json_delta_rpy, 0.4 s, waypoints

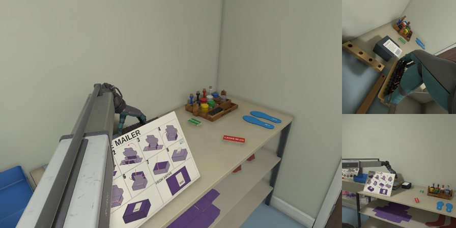R 707 -511 162, 0 0 -100, -1 -100 0, 93, tips 15 -15 120, 22 108 117, 4 106 122, -12 101 120, -28 99 100. Base. Camera -49 -59 675, 66 -60 -46, -68 -73 -2

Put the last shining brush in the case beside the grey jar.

{"arm": {"rotation": {"roll": -0.2, "pitch": 0.6, "yaw": 0.4}, "grip": 0.98, "thumb": {"thumb_x": -0.2, "thumb_y": 9.6, "thumb_z": 1.8}, "index": {"index_x": -0.2, "index_y": -12.4, "index_z": 3.6}, "middle": {"middle_x": 0.1, "middle_y": -5.1, "middle_z": 1.0}, "ring": {"ring_x": -0.1, "ring_y": 0.0, "ring_z": 0.0}, "little": {"little_x": 0.0, "little_y": 0.0, "little_z": 0.1}}, "base": {"forward": 1.7, "left": -47.4, "turn_left": 0.1}}
